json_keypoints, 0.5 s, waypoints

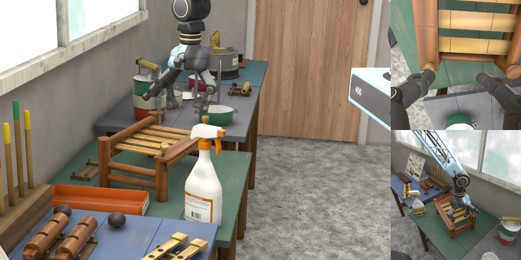R 512 -463 183, 0 -1 -100, 86 -51 0, 67, tips 0 -46 176, 30 124 157, 0 44 178, -30 124 157. Camera 699 1229 654, -12 -94 -31, -99 11 3
{"arm": {"points": [512.2, -462.6, 303.2, 474.4, -441.4, 183.3, 549.1, -485.2, 183.2], "thumb": [0.0, -46.0, 176.0], "index": [30.3, 124.1, 157.4], "middle": [0.0, 44.0, 178.0], "ring": [-30.3, 123.9, 157.5]}}

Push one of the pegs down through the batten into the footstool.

{"arm": {"points": [512.1, -462.6, 287.2, 474.1, -441.2, 167.2, 549.5, -485.3, 167.2], "thumb": [0.0, -46.6, 175.7], "index": [30.3, 124.2, 157.3], "middle": [0.0, 44.3, 178.1], "ring": [-30.3, 124.3, 157.2]}}
